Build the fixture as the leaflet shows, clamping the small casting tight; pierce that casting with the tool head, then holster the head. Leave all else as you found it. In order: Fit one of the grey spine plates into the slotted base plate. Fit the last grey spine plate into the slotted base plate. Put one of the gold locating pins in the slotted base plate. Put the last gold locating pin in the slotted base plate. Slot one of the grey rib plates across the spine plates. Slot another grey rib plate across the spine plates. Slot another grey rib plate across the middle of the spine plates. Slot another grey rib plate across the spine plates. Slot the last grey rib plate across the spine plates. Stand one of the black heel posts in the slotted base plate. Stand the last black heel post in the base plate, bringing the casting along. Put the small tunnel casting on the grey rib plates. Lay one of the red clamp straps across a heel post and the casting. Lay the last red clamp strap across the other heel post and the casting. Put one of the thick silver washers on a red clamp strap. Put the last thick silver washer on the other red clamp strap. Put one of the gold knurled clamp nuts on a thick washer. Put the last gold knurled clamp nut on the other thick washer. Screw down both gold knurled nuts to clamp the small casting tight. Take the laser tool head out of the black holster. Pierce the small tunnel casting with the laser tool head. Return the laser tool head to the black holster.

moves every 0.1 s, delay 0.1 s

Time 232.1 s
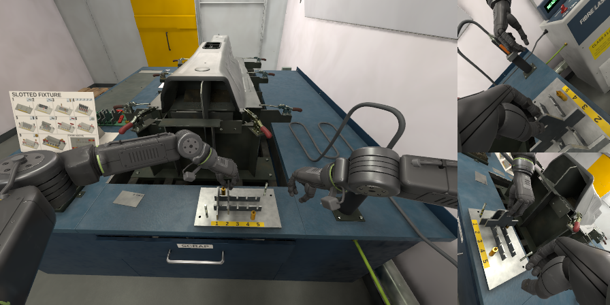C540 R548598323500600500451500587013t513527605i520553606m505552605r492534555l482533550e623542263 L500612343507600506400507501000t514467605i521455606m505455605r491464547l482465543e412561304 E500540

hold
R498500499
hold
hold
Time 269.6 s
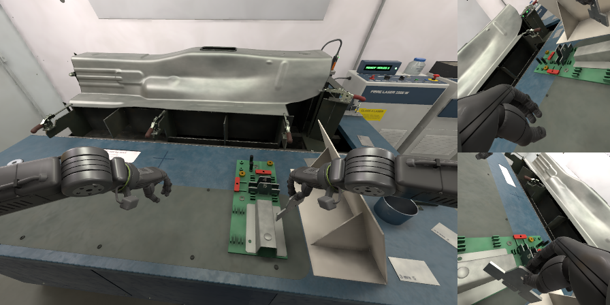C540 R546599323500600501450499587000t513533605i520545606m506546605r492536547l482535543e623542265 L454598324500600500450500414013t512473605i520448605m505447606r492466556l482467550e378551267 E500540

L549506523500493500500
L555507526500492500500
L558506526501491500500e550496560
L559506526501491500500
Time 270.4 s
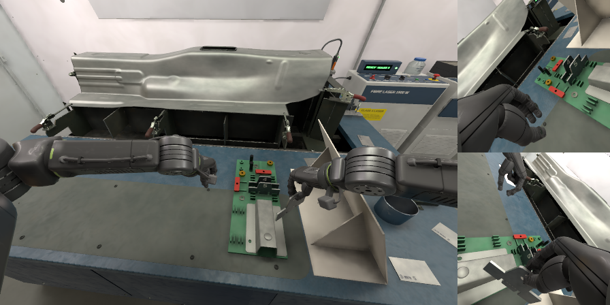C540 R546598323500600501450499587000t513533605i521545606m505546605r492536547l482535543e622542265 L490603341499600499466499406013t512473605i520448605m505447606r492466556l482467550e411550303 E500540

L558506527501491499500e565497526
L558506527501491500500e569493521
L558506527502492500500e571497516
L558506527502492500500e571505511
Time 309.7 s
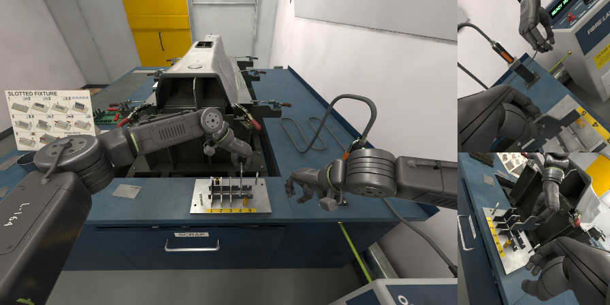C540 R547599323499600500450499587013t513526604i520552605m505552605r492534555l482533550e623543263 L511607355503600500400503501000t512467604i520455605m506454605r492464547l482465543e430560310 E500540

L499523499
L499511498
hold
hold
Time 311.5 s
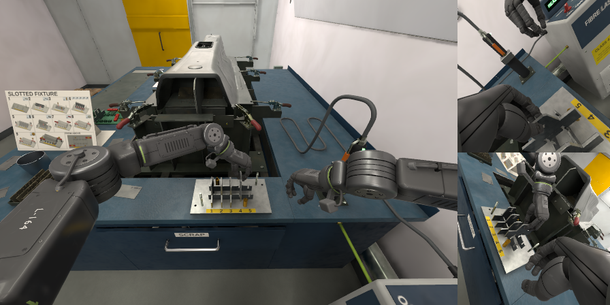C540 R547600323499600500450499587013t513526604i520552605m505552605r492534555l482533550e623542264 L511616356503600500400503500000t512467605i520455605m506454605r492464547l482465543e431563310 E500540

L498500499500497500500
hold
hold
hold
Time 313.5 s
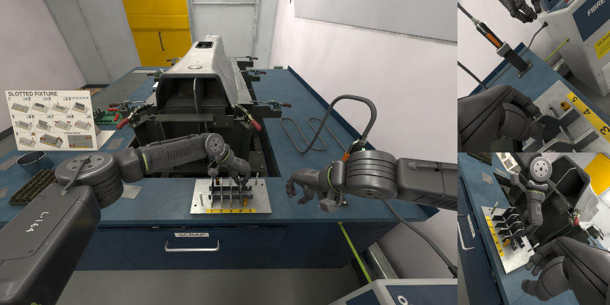C540 R547600323499600500450499587013t513526604i520552605m505552605r492534555l482533550e623542264 L511624356502600501400502496000t512467605i520454605m504454605r492464547l482465543e431567310 E500540

L499504499
hold
hold
L499501499t502487496i499505498m500507497
Lt500496499i500502499m500502499
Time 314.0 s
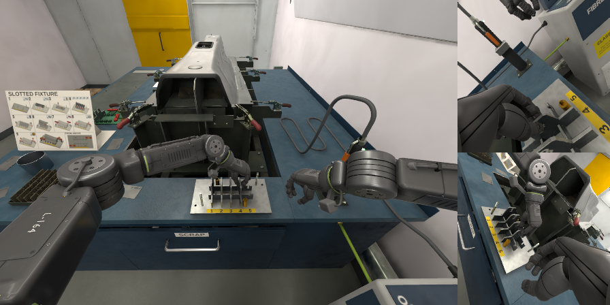C540 R547600323499600500450499587013t513526604i520552605m505552605r492534555l482533550e623543264 L511625356502600501400502496001t512468605i521454605m505454605r492464547l482465543e432568310 E500540

Lt500501500i500499500m500499500
Lt500501500m500499500
Lt500501500i500498500m500498500
Lt500502500i500497500m500498500
Lt500505499i500495500m500495500r500500501l500500501
Lr500502503l501502502
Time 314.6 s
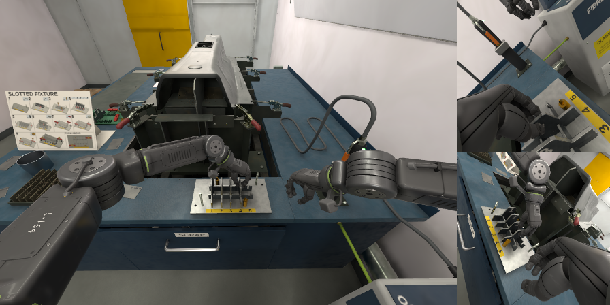C540 R547600323499600500450499587013t513526604i520552605m505552605r492534555l482533550e623542264 L511626356502600501400502496006t512470605i520451605m505451605r492464547l482465543e432568310 E500540

Lr500501505l500502504
Lr500501503l500501503
Lt501500500r500500502l500500502
Lr500500502l500500501
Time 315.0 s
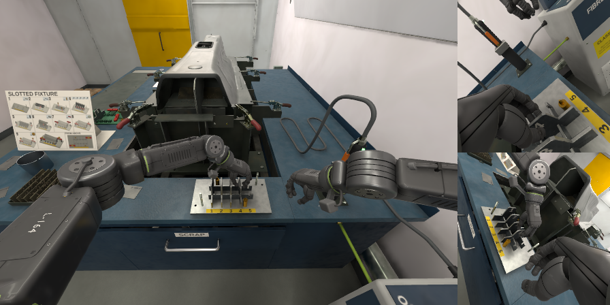C540 R547600323499600500450499587013t513526604i520552605m505552605r492534555l482533550e623542264 L511626356502600501400502496013t513474604i520448605m505448605r492466552l482467547e432568310 E500540

Ll500500501
Ll500500501
Lr500500502l500500501
Lr500500502l501500503
hold
R500499499t500495500i500506500m500505500 L499492499l500500501
R500498499499501499500 L499480499e497487501
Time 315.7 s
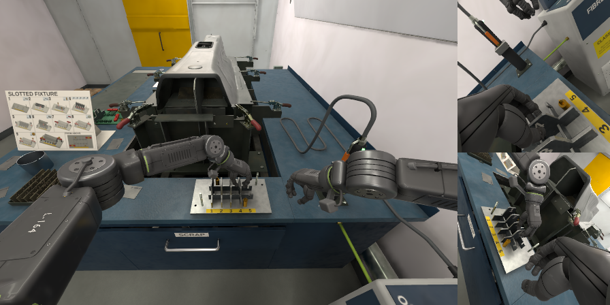C540 R547600323499600500450499587015t513525604i520553605m505553605r492534555l482533550e623543264 L511625356502600501400502496013t513474604i520448605m505448605r492466555l482467550e432568310 E500540

R500497499 L495467496500497500500
Rm500502500 L488458492500494500500
L477461486500489500500
L466471480500483500500
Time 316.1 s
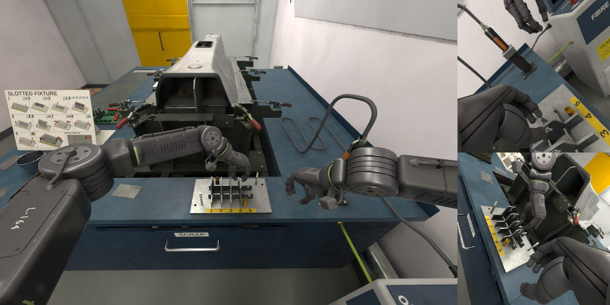C540 R547599323500600499451501587023t513521604i520558605m505557605r492534555l482533550e622542264 L508612354502600501401502490013t513474604i520448605m505448605r492466555l482467550e425559309 E500540

L459482476499480500500e452473481
L456488474499478500500e452475477
L455490473499478500500
L455490472499477500500
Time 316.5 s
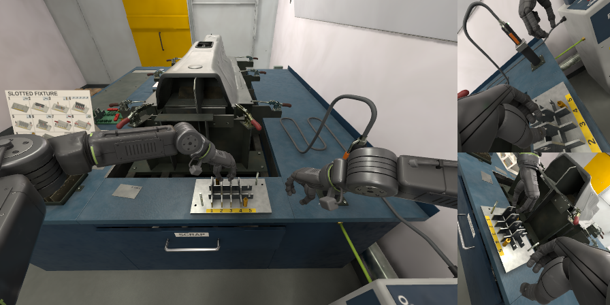C540 R547599323500600499451501587024t513521604i520558605m505558605r492534555l482533550e623542264 L494608346501600502406502466013t513474604i520448605m505448605r492466555l482467550e408551301 E500540

L455490472499477500500
L455490473499477500500
L455490473499477501500
L455490473498477501500
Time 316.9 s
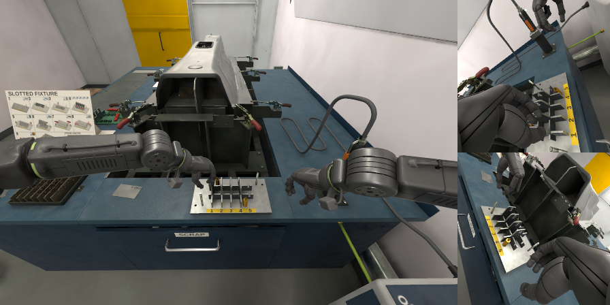C540 R547599323500600499451501587024t513521604i520558605m505558605r492534555l482533550e623542264 L479604337501600502419502442013t513474604i520448605m505448605r492466555l482467550e393547290 E500540

L455490473499477501500e467496460
L455490474499477501500
L457490475499478501500
L459491476499479501500
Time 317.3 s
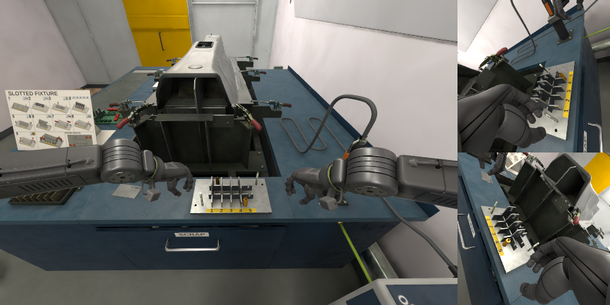C540 R547599323500600499451501587024t513521604i520558605m505558605r492534555l482533550e623542264 L463600328500600501437501422013t513474604i520448605m505448605r492466555l482467550e382546276 E500540

L467493480499483500500
L480496488
hold
L498500498499499501500
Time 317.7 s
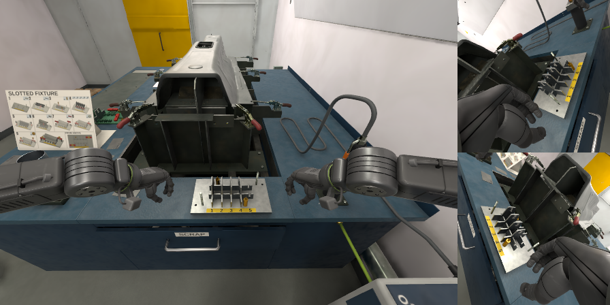C540 R547599323500600499451501587024t513521604i520558605m505558605r492534555l482533550e623542265 L455599324501600501449501414013t513474604i520448605m505448605r492466555l482467550e377548267 E500540

hold
L500499499
hold
hold
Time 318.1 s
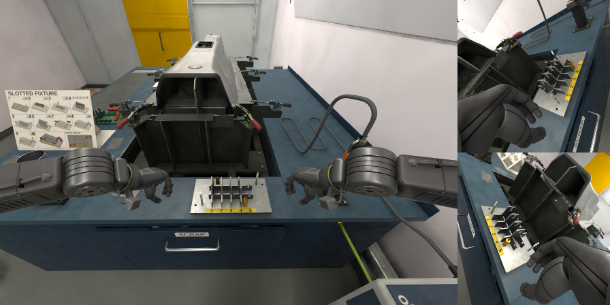C540 R547599323500600499451501587024t513521604i520558605m505558605r492534555l482533550e623542264 L455599324500600500450500414013t513474604i520448605m505448605r492466555l482467550e377548267 E500540

hold
R501500499
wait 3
R500499499
B499502499
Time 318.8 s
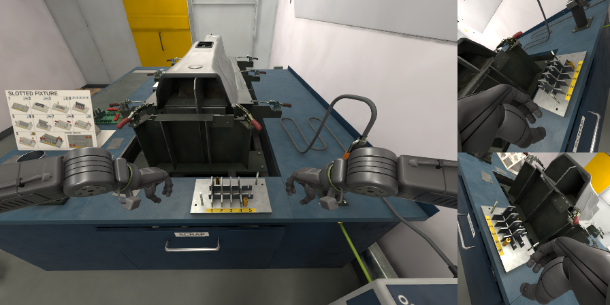C540 R548599323500600499451501587024t513521604i520558605m505558605r492534555l482533550e623542264 L455599324500600500450500414013t513474604i520448605m505448605r492466555l482467550e377548267 E500540

B497506498
B495511497
B493515496
B491519494
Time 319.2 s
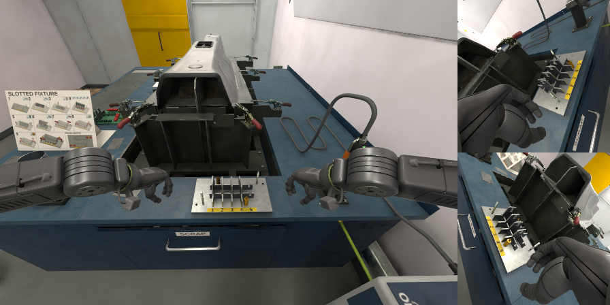C540 R547599323500600499451501587024t513521604i520558605m505558605r492534555l482533550e621542263 L455599324500600500450500414013t513474604i520448605m505448605r492466555l482467550e376548266 E500540

B489523493
B486527492
B484531491
B483536489
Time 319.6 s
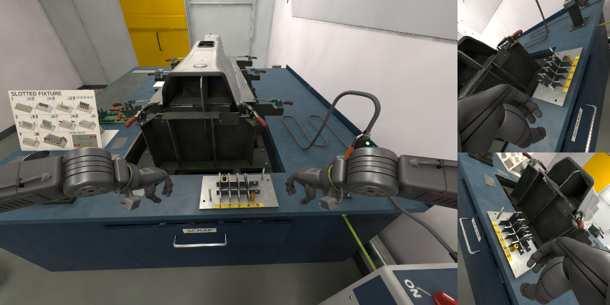C540 R547599323500600499451501587024t513521604i520558605m505558605r492534555l482533550e621542262 L455599323500600500450500414013t513474604i520448605m505448605r492466555l482467550e375548266 E500540

B482540488
B480543487
B478546487
B477549486
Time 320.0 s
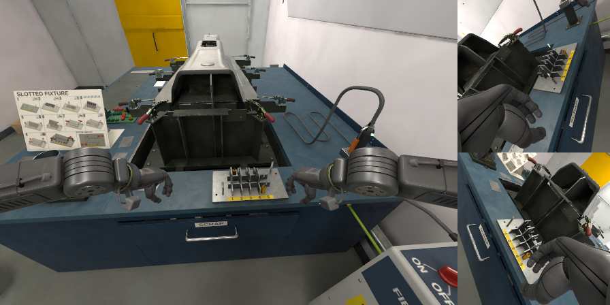C540 R548599323500600499451501587024t513521604i520558605m505558605r492534555l482533550e620542262 L455599324500600500450500414013t513474604i520448605m505448605r492466555l482467550e375548266 E500540

B475552484
B474555483
B473557483
B472560483
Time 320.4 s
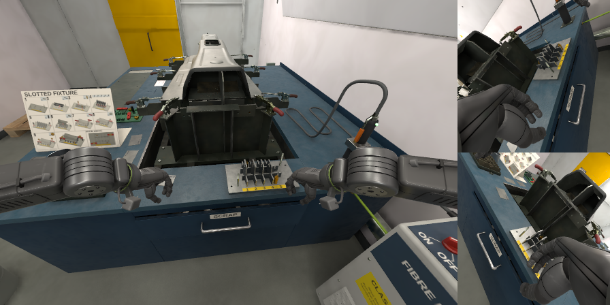C540 R547599323500600499451501587024t513521604i520558605m505558605r492534555l482533550e620542262 L455599324500600500450500414013t513474604i520448605m505448605r492466555l482467550e374548266 E500540

L499500499 B471562482
B470564481
B469565480
B469566480
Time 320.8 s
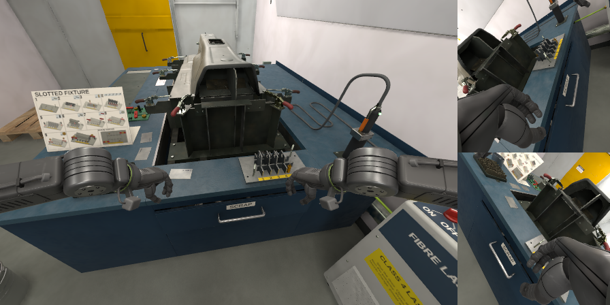C540 R548599323500600499451501587024t513521604i520558605m505558605r492534555l482533550e619542261 L455599324500600500450500414013t513474604i520448605m505448605r492466555l482467550e374548266 E500540

B469567480
B468568480
B468569480
B468569480
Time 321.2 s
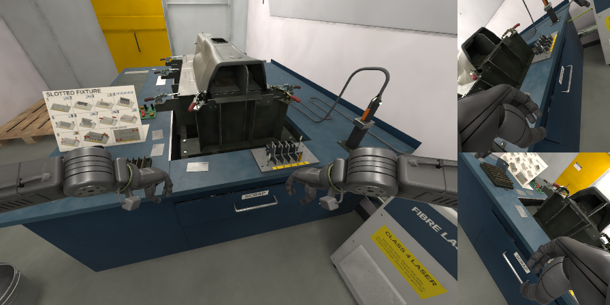C540 R548599323500600499451501587024t513521604i520558605m505558605r492534555l482533550e619542261 L455599324500600500450500414013t513474604i520448605m505448605r492466555l482467550e374548266 E500540

B468569479
B468568479
B468567480
B469566481
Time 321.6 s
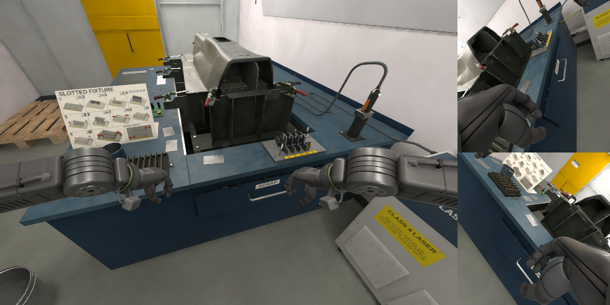C540 R548599323500600499451501587024t513521604i520558605m505558605r492534555l482533550e620542262 L455599324500600500450500414013t513474604i520448605m505448605r492466555l482467550e374548266 E500540

B470565481
B470563481
B471561481
B472559482
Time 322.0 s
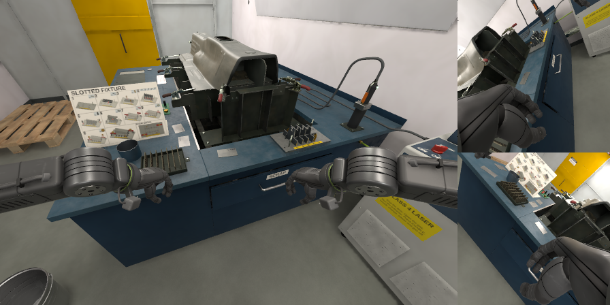C540 R548599323500600499451501587024t513521604i520558605m505558605r492534555l482533550e620542262 L455599324500600500450500414013t513474604i520448605m505448605r492466555l482467550e375548266 E500540

B473557483
B474554484
B476552485
B477549486
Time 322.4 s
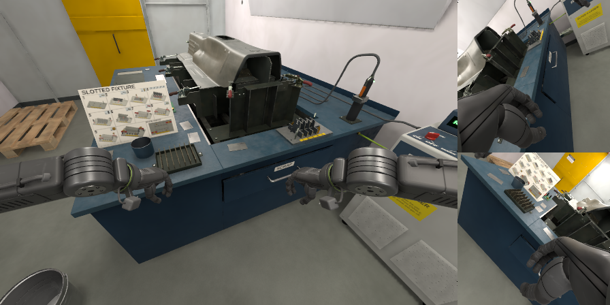C540 R548599323500600499451501587024t513521604i520558605m505558605r492534555l482533550e621542262 L455599324500600500450500414013t513474604i520448605m505448605r492466555l482467550e375548266 E500540

B479545487
B480541488
B482538488
B484534489
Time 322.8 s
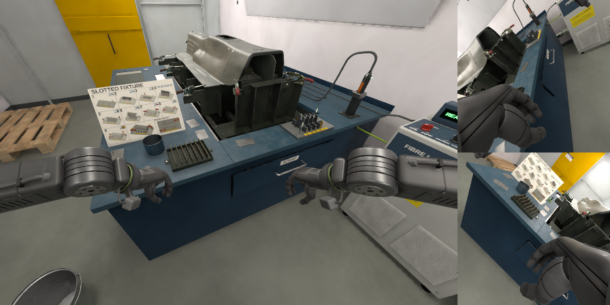C540 R548599323500600499451501587024t513521604i520558605m505558605r492534555l482533550e621542263 L455599324500600500450500414013t513474604i520448605m505448605r492466555l482467550e376548267 E500540

B485530491
B487526492
B489523493
B491518495
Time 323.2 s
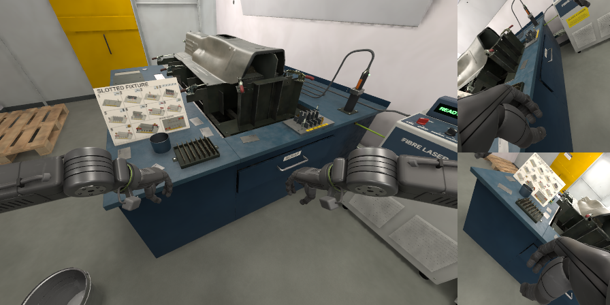C540 R548599323500600499451501587024t513521604i520558605m505558605r492534555l482533550e622542264 L455599324500600500450500414013t513474604i520448605m505448605r492466555l482467550e377548267 E500540

B494514496
B496509497
B498505499
B499502500
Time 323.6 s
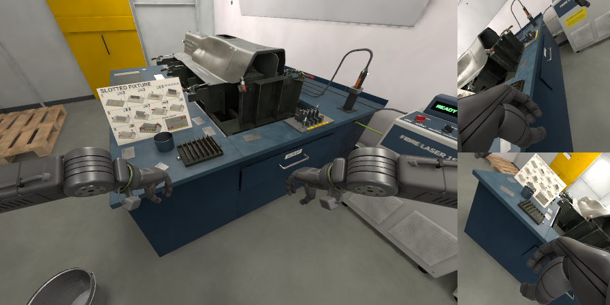C540 R548599323500600499451501587024t513521604i520558605m505558605r492534555l482533550e623542264 L455599324500600500450500414013t513474604i520448605m505448605r492466555l482467550e378548267 E500540

B498504499
B496508497
B494512496
B492517495
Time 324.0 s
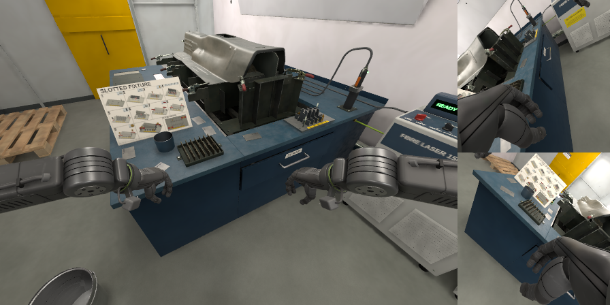C540 R547599323500600499451501587024t513521604i520558605m505558605r492534555l482533550e621542263 L455599323499600500450500414013t513474604i520448605m505448605r492466555l482467550e376548266 E500540

B490521494
B488525492
B486529491
B484533490
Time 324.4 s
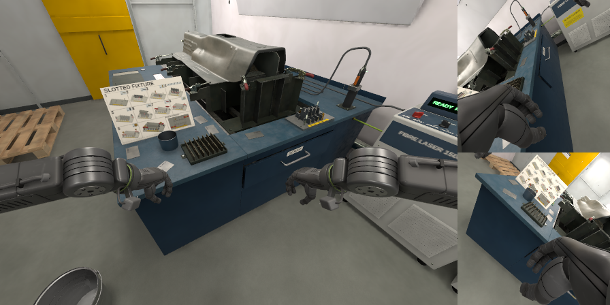C540 R547599323500600499451501587024t513521604i520558605m505558605r492534555l482533550e621542262 L455599323500600500450500414013t513474604i520448605m505448605r492466555l482467550e375548266 E500540

B483537489
B481541488
B479544487
B478547486
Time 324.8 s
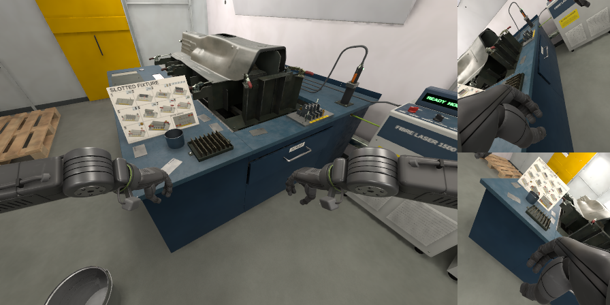C540 R547599323500600499451501587024t513521604i520558605m505558605r492534555l482533550e620542262 L455599323500600500450500414013t513474604i520448605m505448605r492466555l482467550e375548266 E500540

B477551485
B475554484
B474556483
B473558482
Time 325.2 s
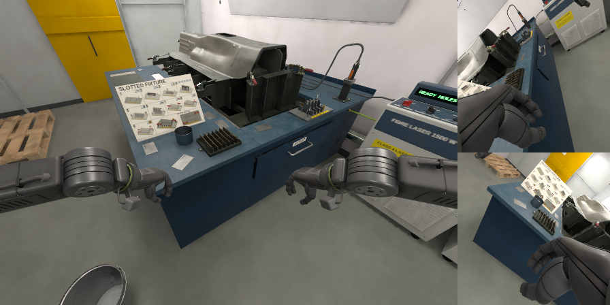C540 R548599323500600499451501587024t513521604i520558605m505558605r492534555l482533550e620542262 L455599324500600500450500414013t513474604i520448605m505448605r492466555l482467550e374548266 E500540

B472560481
B471563481
B470565481
B470566480
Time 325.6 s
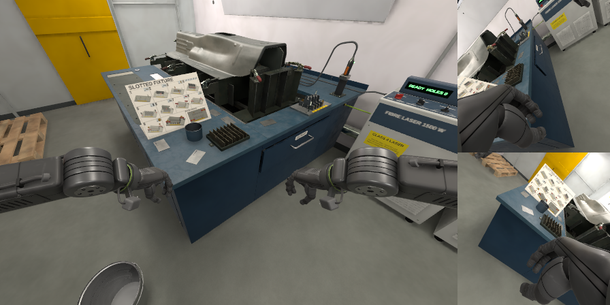C540 R547599323500600499451501587024t513521604i520558605m505558605r492534555l482533550e619542261 L455599324500600500450500414013t513474604i520448605m505448605r492466555l482467550e374548266 E500540

B469567480
B469568480
B468568479
B468569479
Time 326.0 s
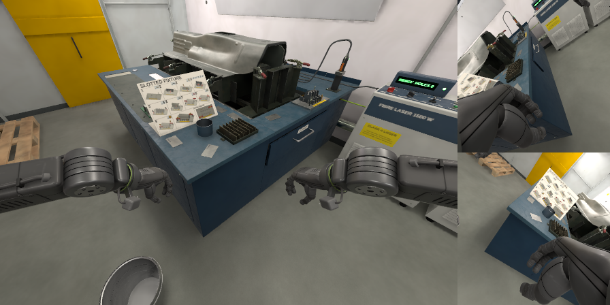C540 R548599323500600499451501587024t513521604i520558605m505558605r492534555l482533550e619542261 L455599324500600500450500414013t513474604i520448605m505448605r492466555l482467550e374548266 E500540

B468569479
B469569479
B469568480
B469568480
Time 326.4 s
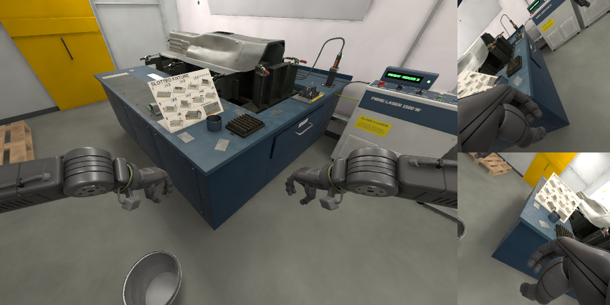C540 R548599323500600499451501587024t513521604i520558605m505558605r492534555l482533550e619542262 L455599324500600500450500414013t513474604i520448605m505448605r492466555l482467550e374548266 E500540

B469567480
B470565480
B471563481
B471562481
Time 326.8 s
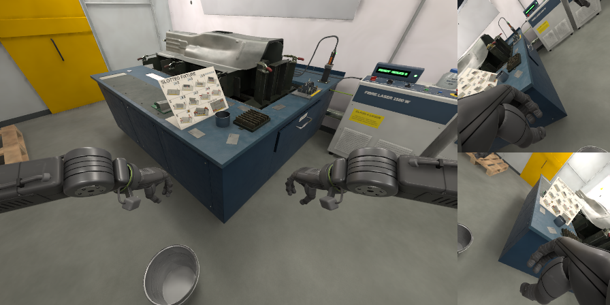C540 R548599323500600499451501587024t513521604i520558605m505558605r492534555l482533550e620542262 L455599324500600500450500414013t513474604i520448605m505448605r492466555l482467550e375548266 E500540

B472560482
B474557483
B475555484
B476552484
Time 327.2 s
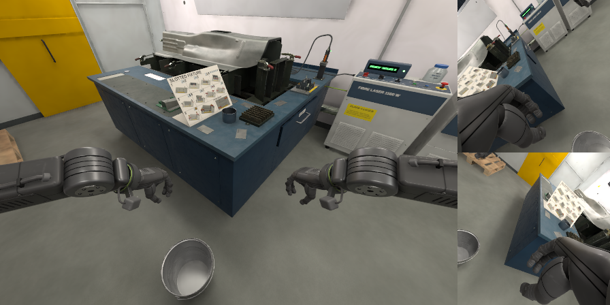C540 R548599323500600499451501587024t513521604i520558605m505558605r492534555l482533550e620542262 L455599324500600500450500414013t513474604i520448605m505448605r492466555l482467550e375548267 E500540

B477549485
B478546486
B480542487
B482539488
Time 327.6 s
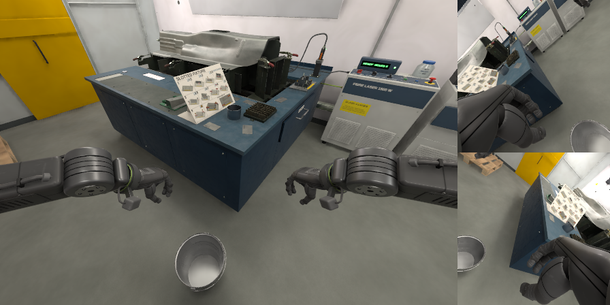C540 R548599323500600499451501587024t513521604i520558605m505558605r492534555l482533550e621542263 L455599324500600500450500414013t513474604i520448605m505448605r492466555l482467550e376548267 E500540

B484535490
B485531491
B487527492
B489523493
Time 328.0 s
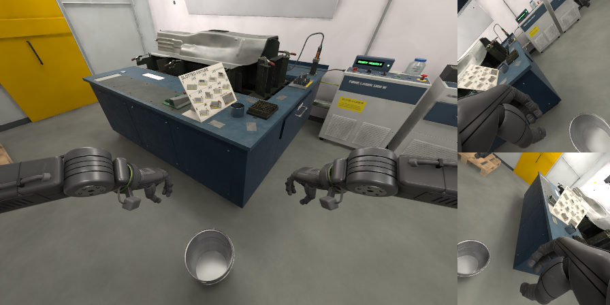C540 R548599323500600499451501587024t513521604i520558605m505558605r492534555l482533550e622542263 L455599324500600500450500414013t513474604i520448605m505448605r492466555l482467550e377548267 E500540

B491519494
B493515495
B495511497
B497506498
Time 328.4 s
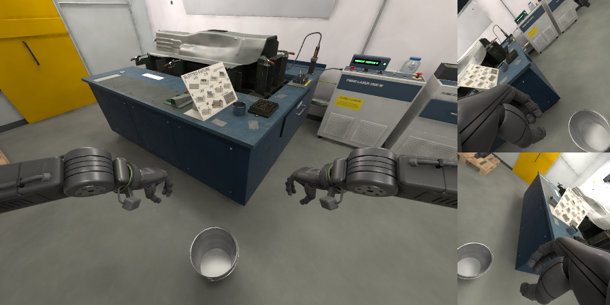C540 R548599323500600499451501587024t513521604i520558605m505558605r492534555l482533550e623542264 L455599324500600500450500414013t513474604i520448605m505448605r492466555l482467550e377548267 E500540

hold
hold
hold
hold
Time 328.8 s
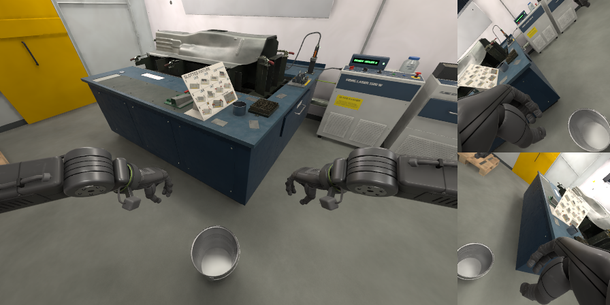C540 R548599323500600499451501587024t513521604i520558605m505558605r492534555l482533550e623542264 L455599324500600500450500414013t513474604i520448605m505448605r492466555l482467550e377548267 E500540

hold
hold
B501504498
B502510494
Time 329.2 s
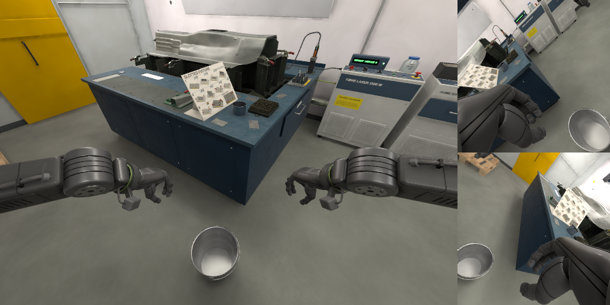C540 R548599323500600499451501587024t513521604i520558605m505558605r492534555l482533550e623542264 L455599324500600500450500414013t513474604i520448605m505448605r492466555l482467550e377548267 E500540

B503517490
B504524487
B505530484
B506535481
